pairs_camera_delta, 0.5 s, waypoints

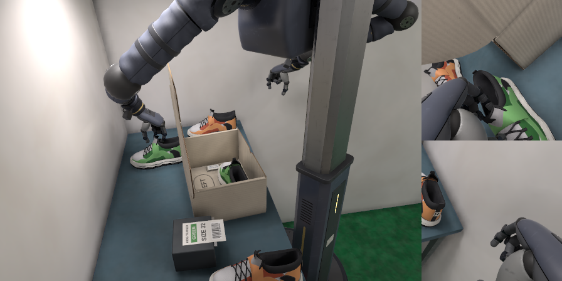R 281 -218 1309, -1 79 61, -68 -46 58, 37, tips 15 11 124, 15 83 125, 6 44 74, -10 40 66, -21 39 59. L -220 -2 1207, -7 80 59, -99 3 -16, 25, tips 15 -19 124, 15 -74 125, 6 -44 74, -10 -40 66, -21 -39 60. Base. Camera 718, -8 -85 -53

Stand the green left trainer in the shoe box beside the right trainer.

R: position x=+0 y=+0 z=+0 grip=+1 index index_x=+0 index_y=+0 index_z=+0 middle middle_x=+0 middle_y=+0 middle_z=-1 ring ring_x=+0 ring_y=+0 ring_z=+0 little little_x=+0 little_y=+0 little_z=+0 | L: position x=+0 y=+0 z=+0 grip=-9 thumb thumb_x=+0 thumb_y=-6 thumb_z=+1 index index_x=+0 index_y=+8 index_z=+0 middle middle_x=+0 middle_y=+0 middle_z=-1 ring ring_x=+0 ring_y=+0 ring_z=-1 little little_x=+0 little_y=+0 little_z=+0 | base forward=+0 left=+0 turn_left=+0.0
